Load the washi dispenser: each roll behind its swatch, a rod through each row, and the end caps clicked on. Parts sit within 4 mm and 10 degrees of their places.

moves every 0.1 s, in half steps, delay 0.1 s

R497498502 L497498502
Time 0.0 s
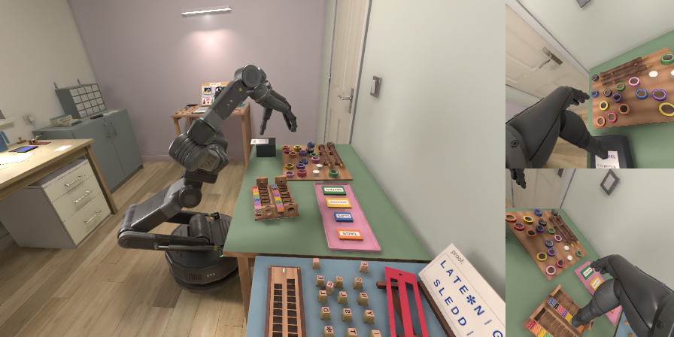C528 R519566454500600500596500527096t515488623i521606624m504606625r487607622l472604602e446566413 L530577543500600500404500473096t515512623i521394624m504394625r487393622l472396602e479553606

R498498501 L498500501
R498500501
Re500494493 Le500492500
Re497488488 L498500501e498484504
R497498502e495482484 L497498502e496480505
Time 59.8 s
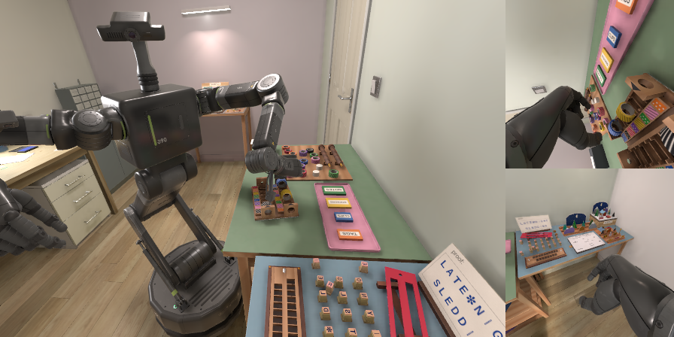C528 R411564322538588527557500418021t515521625i515571625m506543575r490540566l479539560e311525368 L526603430494565576400500493035t515487625i515419626m506456574r490460566l479461560e517532459

L506500539488502500500e512466535
L510502569481504503500e529460576
Re500498500 L512502590473506505500e539466610
L514504609465506505500e541474647
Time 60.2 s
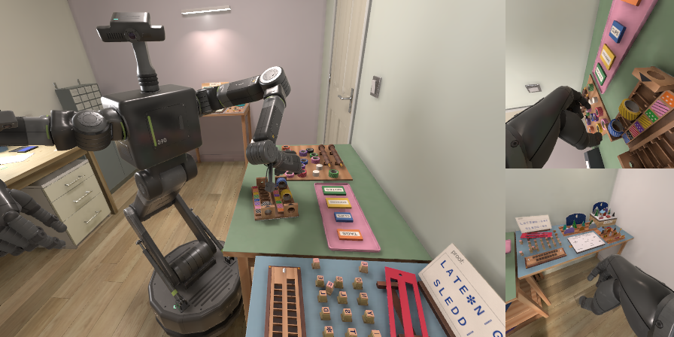C528 R411564322539588527557500418021t515521625i515571625m506543575r490540566l479539560e311525368 L528604441495574567400497496035t515487625i515419626m506456574r490460566l479461560e522525473

L513504615464506506500e533492668
L512506617464508506500
L512504617463508505500
L513506615463508505500
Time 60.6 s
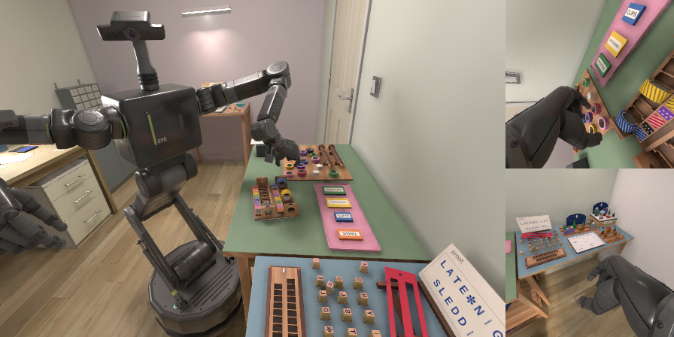C528 R411564322538588527557500418021t515521625i515571625m506543575r490540566l479539560e310524368 L530605461495587549400494502035t515487625i515419626m506456574r490460566l479461560e526524500

L512506609464506506500
L511506600467506507500
L510508588470506505500
L511508585470506505500
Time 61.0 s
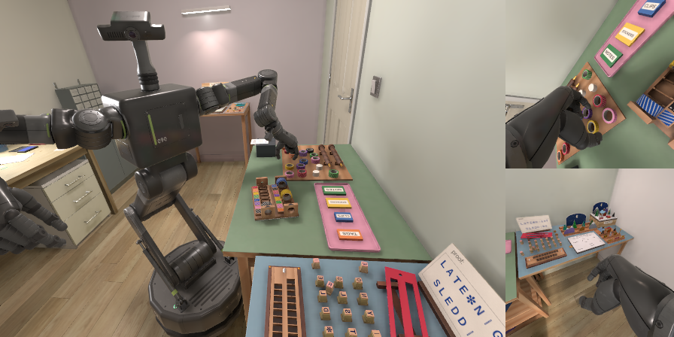C528 R411563322539588527557500418021t515521625i515571625m506543575r490540566l479539560e310524368 L532607483494597523401491510035t515487625i515419626m506456574r490460566l479461560e511538551

L510508588470506505500e352608636
L512506594470506505500e336594611
L515508602470506505500e330576583
L517508605464506506500
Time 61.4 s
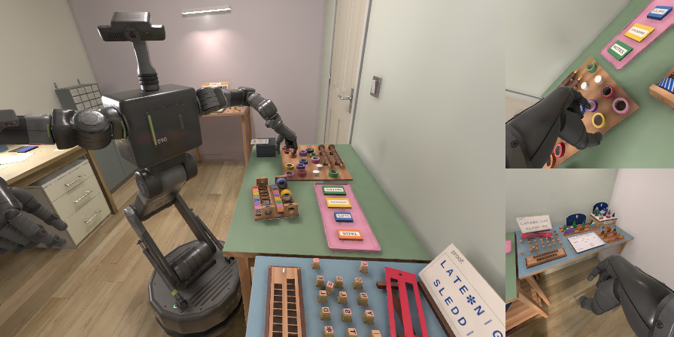C528 R411563322539588527557500418021t515521625i515571625m506543575r490540566l479539560e310525368 L534609501491600502402490516035t515487625i515419626m506456574r490460566l479461560e479558574

L514512609461508506500
L515510611463508505500e374536518
L515510611463508505500e406530505
L517510610463508505500e437530497
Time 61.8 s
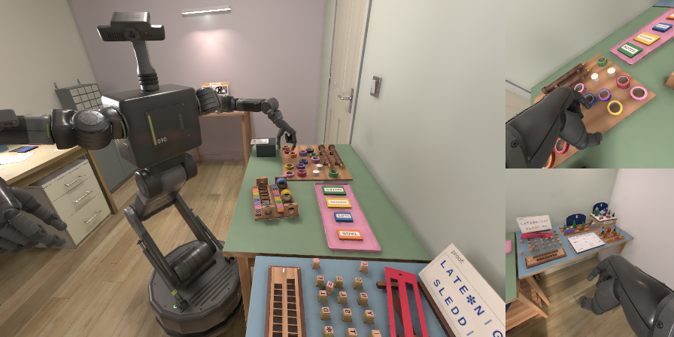C528 R411563322539588527557500418021t515521625i515571625m506543575r490540566l479539560e311525368 L537610519487597480403491523035t515487625i515419626m506456574r490460566l479461560e457564579

L518512614463508505500e461536491
L517512613463508505500e490540488
R502498499 L517512613463508505500e515538486
L517514613464510506500e541530486
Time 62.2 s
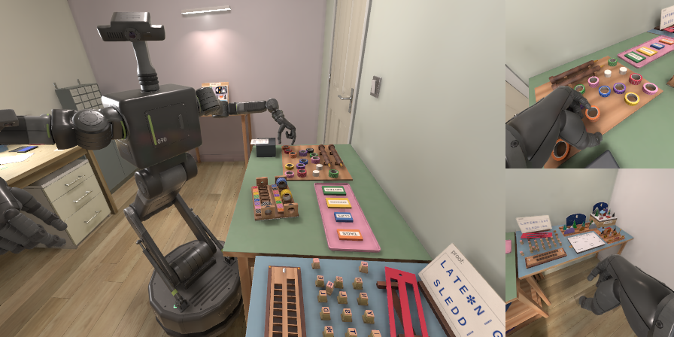C528 R411563322539588527557500418021t515521625i515571625m506543575r490540566l479539560e311525368 L540613542482588455405495530035t515487625i515419626m506456574r490460566l479461560e449571578

L516522604467508504500
L514536590472506504500
L509550563482504502500
L506558536491502501500e547524480
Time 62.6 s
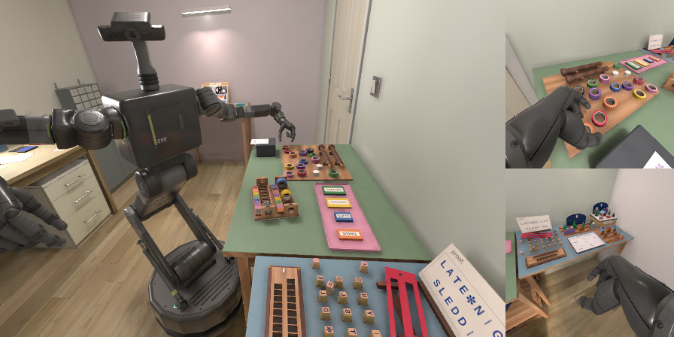C528 R411563322539588527557500418021t515521625i515571625m506543575r490540566l479539560e311525368 L542618561477575438406500535035t515487625i515419626m506456574r490460566l479461560e459576575

L502554515
L500544504501500502500
L500524500
hold
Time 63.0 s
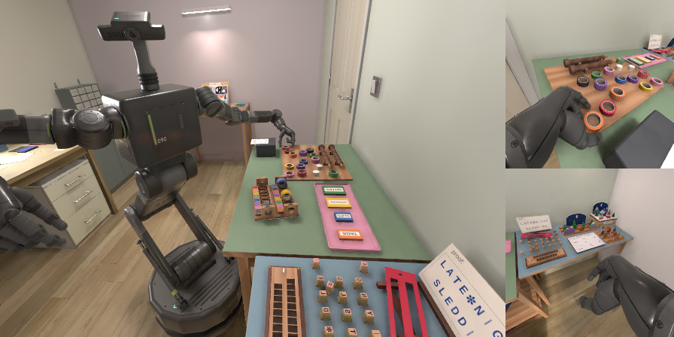C528 R411563322538588527557500418021t515521625i515571625m506543575r490540566l479539560e311525368 L542628564476573436407500536035t515487625i515419626m506456574r490460566l479461560e466581571

hold
L501498497500500500500
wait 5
L501498497
L500498496
hold
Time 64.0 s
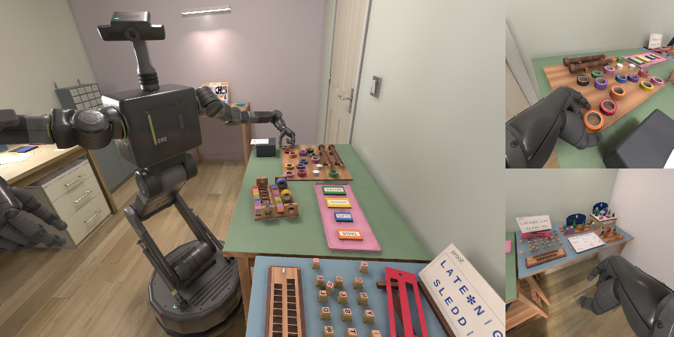C528 R411563322538588527557500418021t515521625i515571625m506543575r490540566l479539560e311525368 L543628564476573436407500536035t515487625i515419626m506456574r490460566l479461560e466581571

hold
hold
L502500499t500495500i500505500
hold
Li500505500
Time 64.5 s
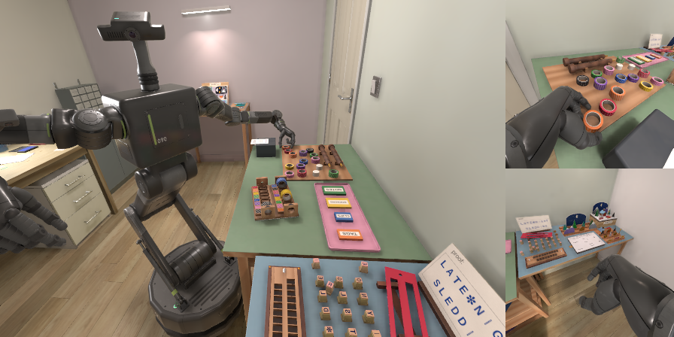C528 R411563322538588527557500418021t515521625i515571625m506543575r490540566l479539560e311525368 L543629564476573436407500536031t515485625i515422626m506456574r490460566l479461560e466581571

Lt500496500i500506500
Lt500496500i500506500
Lt500496500i500506500
Lt501496499i501505499
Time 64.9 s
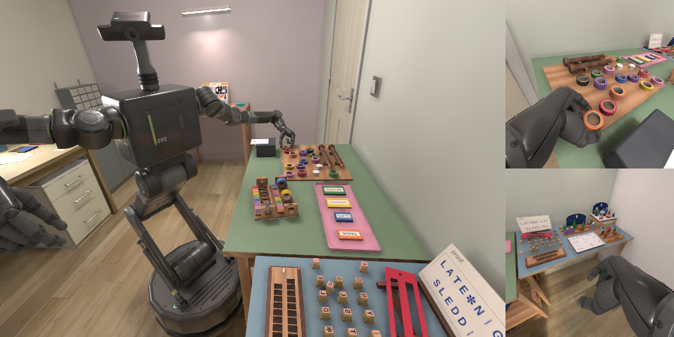C528 R411563322538588527557500418021t515521625i515571625m506543575r490540566l479539560e311525368 L543629564476573436407500536025t515482625i515428626m506456574r490460566l479461559e466581571

Lt501489498i501511498m500500497r500500497l500499498
Lt501483497i502516496l501500497
Lt501484497m500500497r500500497l501500497
Lt501482497i502517496m500500497r500500497l501499497
Lm500500497r500500497l501500497
L501490497m500500497r500500497l500500498
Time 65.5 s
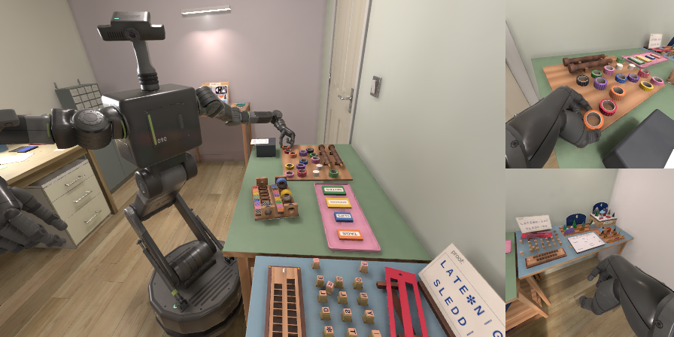C528 R411563322538588527557500418021t515521625i515571625m506543575r490540566l479539560e311525368 L543629564476573436407500536023t515481625i515428626m506456569r490460561l479461555e466581571

L501476497m500500497r500500497l500500498
L499456491503500501500
L497434473506498498500m500500497r500499498l500499498
L495430447513496499500
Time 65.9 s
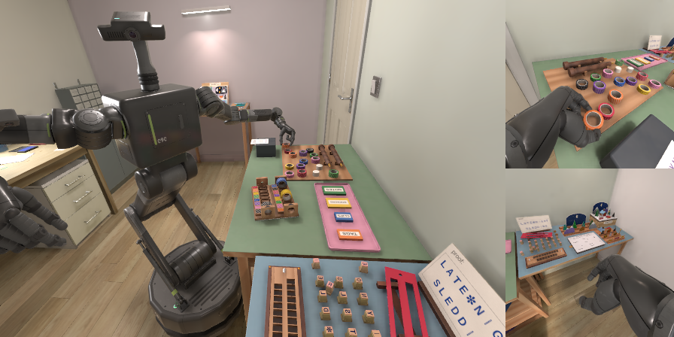C528 R411563322538588527557500418021t515521625i515571625m506543575r490540566l479539560e311525368 L542623563476574437407500536023t515481625i515428625m507456566r491460559l479461553e464580572

L492446415519496497500t502483496m500500497r499499498
L489468393524494497500
L488480383526492496500m500499498r499499499l500499499
L487486378526492496500e467478511
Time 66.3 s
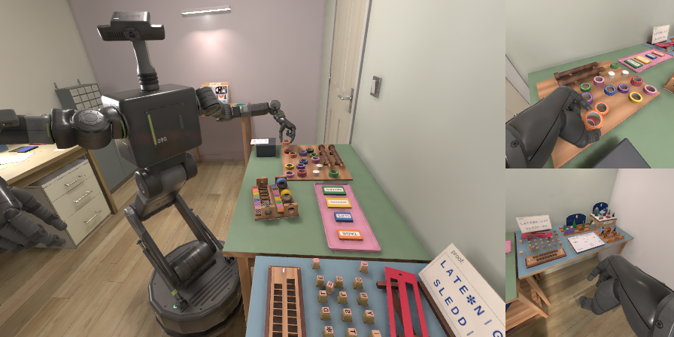C528 R411563322538588527557500418021t515521625i515571625m506543575r490540566l479539560e311525368 L541614546480583448405497532023t515481624i515428626m507456563r490459557l479460552e453576575

L486488381527492495500e489470512
L489488382527492495500t501483497r500498499l500499500e510464512
L488488380528492496500e534464509
L488490380528492496500e559470503
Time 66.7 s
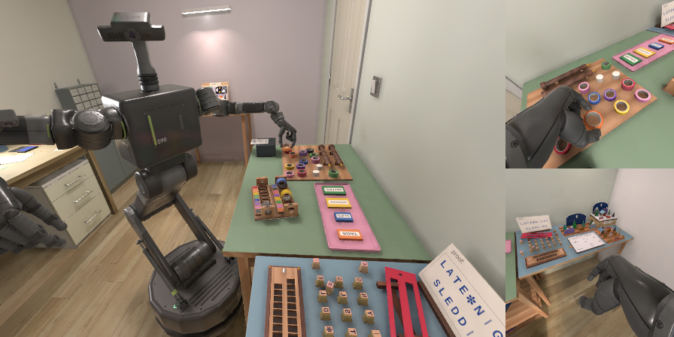C528 R411563322538588527557500418021t515521625i515571625m506543575r490540566l479539560e311525368 L538612523485592464403495525024t515481624i515428625m507455562r490457556l478458551e450570578

L489490382528492496500e585470496
L488492380530492495500e615466484
L490490383530490495500e641456468
L490490383530490495500e665438443
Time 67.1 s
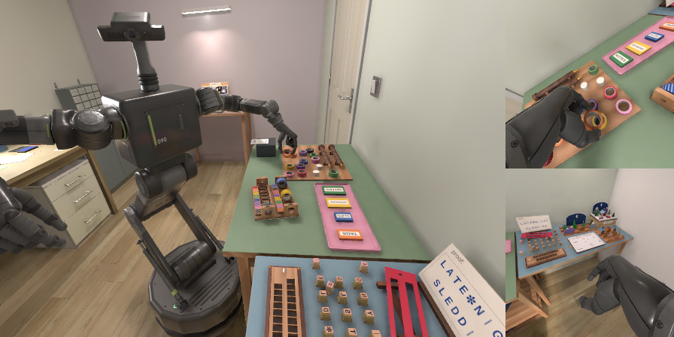C528 R411563322538588527557500418021t515521625i515571625m506543575r490540566l479539560e311525368 L536610500489598484402493519024t515481624i515428625m507455562r490457556l478458551e467563577

L493490391527490495500
L494490397526492496500
L492490397526492496500e656400357
Re500508500 L490492390527492497500e637420331
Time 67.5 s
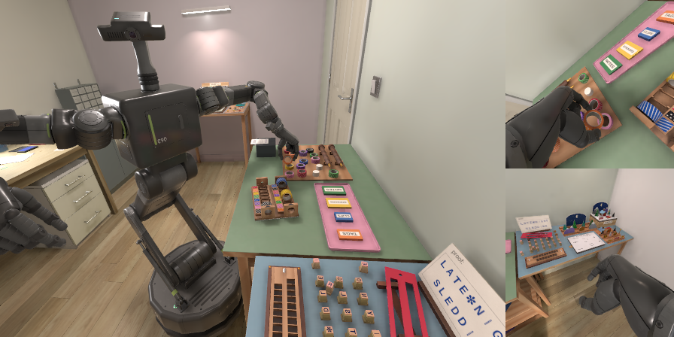C528 R411563322538588527557500418021t515521625i515571625m506543575r490540566l479539560e311525368 L534609479493600502401493512024t515481624i515428625m507455562r490457556l478458551e501547562

L489492384528492496500e614440310
L488492380528492496500
L488492380528492496500
L488494380528494496500e526468301
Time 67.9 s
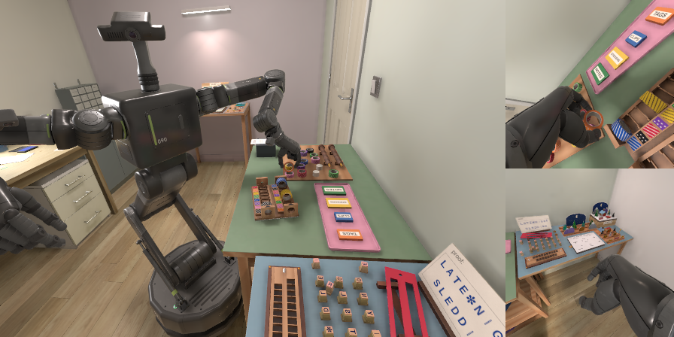C528 R411564322538588527557500418021t515521625i515571625m506543575r490540566l479539560e310525368 L531607454496597524400495503024t515481624i515428625m507455562r490457556l478458551e526532515

L489492382530494495500e503470309
L488492383530494495500
L488492383528492496500
L489494384526492496500
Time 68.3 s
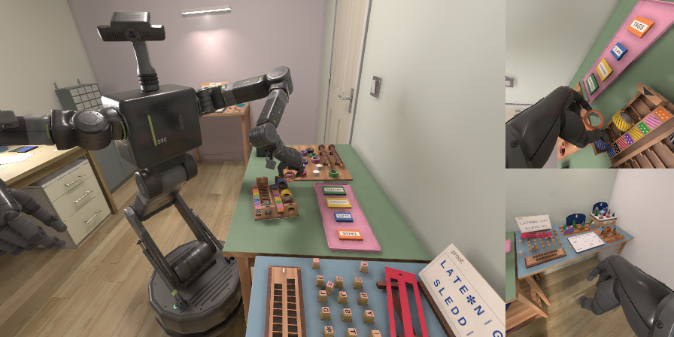C528 R411564322538588527557500418021t515521625i515571625m506543575r490540566l479539560e310525368 L529605430496590544400497497024t515481624i515428625m507455562r490457556l478458551e524529478

L489508400521494496500
L492524420517496497500
L496534453511498498500
L501536483e482524464
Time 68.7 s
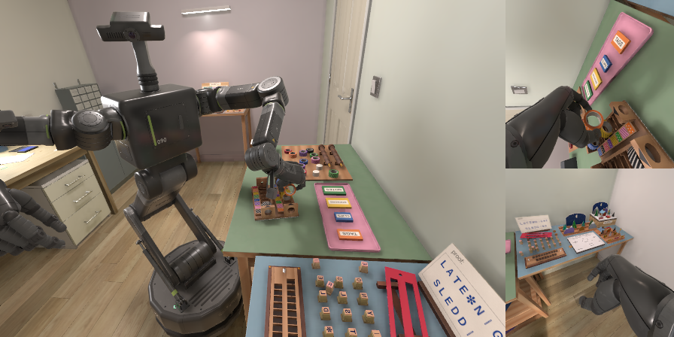C528 R411564322538588527557500418021t515521625i515571625m506543575r490540566l479539560e310525368 L527608414496583555400500493024t515481624i515428625m507455562r490457556l478458551e517534459

L502524499
hold
hold
hold
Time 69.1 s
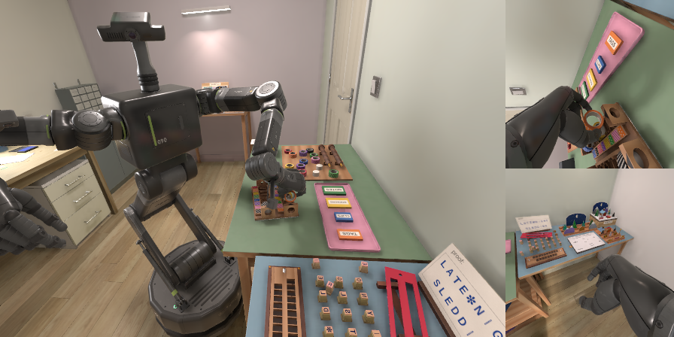C528 R411564322538588527557500418021t515521625i515571625m506543575r490540566l479539560e310525368 L527612413496583556400500494024t515481624i515428625m507455562r490457556l478458551e515537455

hold
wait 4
L502498506
hold
hold
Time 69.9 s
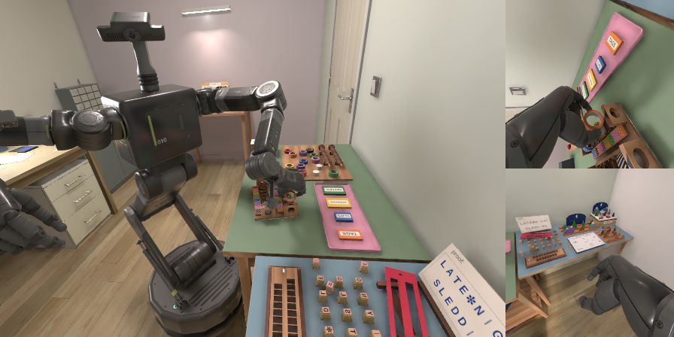C528 R411564322538588527557500418021t515521625i515571625m506543575r490540566l479539560e310525368 L527612413497583555400500494024t515481624i515428625m507455562r490457556l478458551e515537455

L499500503
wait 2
L499508503502500499500
L499518503
L499528503
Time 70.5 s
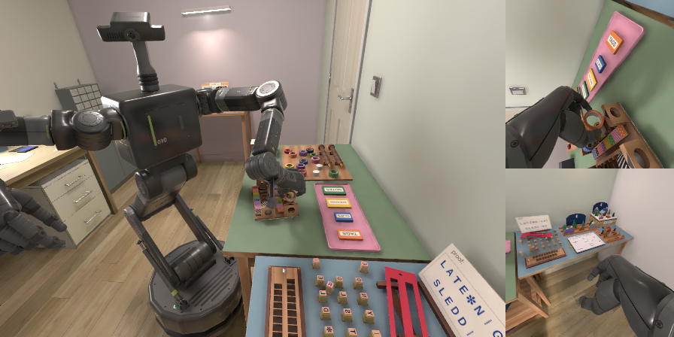C528 R411564322538588527557500418021t515521625i515571625m506543575r490540566l479539560e310525368 L527613414497583556400501494024t515481624i515428625m507455562r490457556l478458551e515539455

L500530500
L500530500
L500524500
L501518502
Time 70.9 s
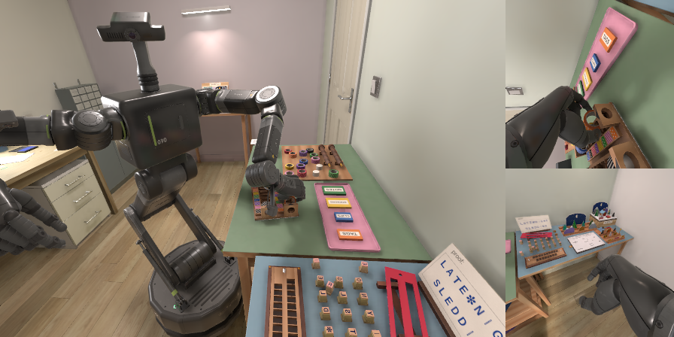C528 R411564322538588527557500418021t515521625i515571625m506543575r490540566l479539560e310525368 L527619413497583556400500494024t515481624i515428625m507455562r490457556l478458551e515542454

L501510502
L500504504
L500502507503500501500
L500502504513500501500
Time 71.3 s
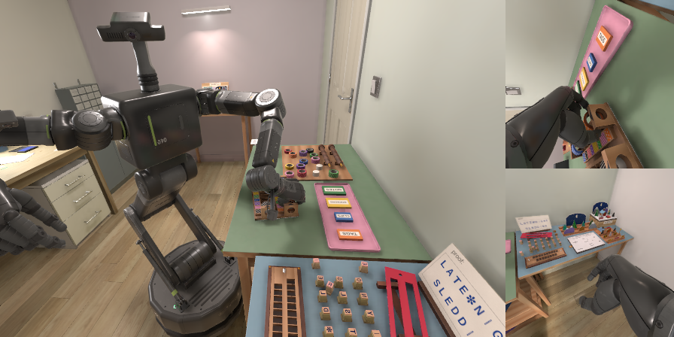C528 R411564322538588527557500418021t515521625i515571625m506543575r490540566l479539560e310525368 L527622413497583556400501494024t515481624i515428625m507455562r490457556l478458551e514544454

L501506497524500501500
L500508493534500502500
L501508490534500502500
L501506494523500502500
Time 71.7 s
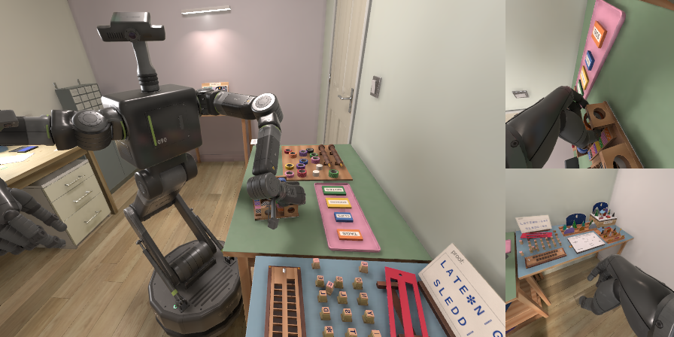C528 R411564322538588527557500418021t515521625i515571625m506543575r490540566l479539560e310525368 L527623413496573568400500494024t515481624i515428625m507455562r490457556l478458551e510548448

L500506500507500500500
L501506502497500499500
L501508502494500499500
hold
